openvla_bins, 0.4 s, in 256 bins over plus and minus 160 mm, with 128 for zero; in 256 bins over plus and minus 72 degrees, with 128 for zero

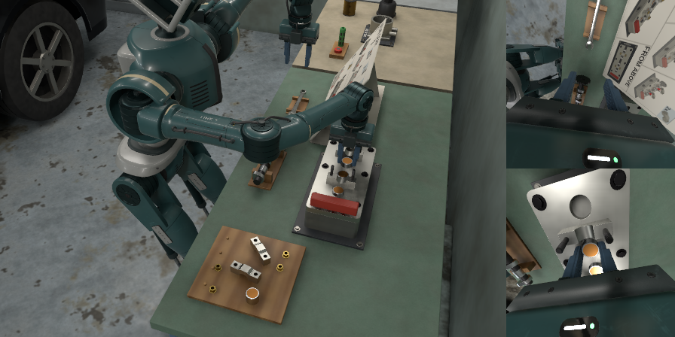R 263 -25 1357, 0 75 66, 95 21 -24, 30. L 136 -332 1499, 0 75 66, 95 21 -24, 52. Base. Camera 1823, 0 -75 -66

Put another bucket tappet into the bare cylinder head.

128 130 129 128 128 128 43 128 128 128 128 128 128 119 128 128 128
